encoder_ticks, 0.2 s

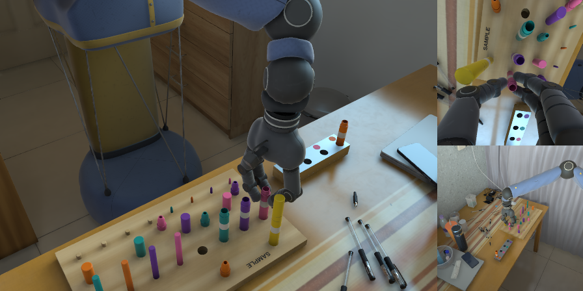R joints 111 9 -129 69 -66 33 -44, 939 -70 89, -5 -2 -100, -98 -21 5, 9, tips 0 -16 177, 15 15 179, -15 14 179. Torso joints 551. Base. Camera 1369 -461 686, -65 42 -64, 54 84 0
3307,2154,580,2831,1296,2423,1551,9,0,-16,177,15,15,179,-15,14,179,551,0,0,2048

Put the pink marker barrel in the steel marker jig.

3307,2154,580,2831,1296,2423,1551,0,0,1,168,15,1,172,-15,2,172,551,0,0,2048
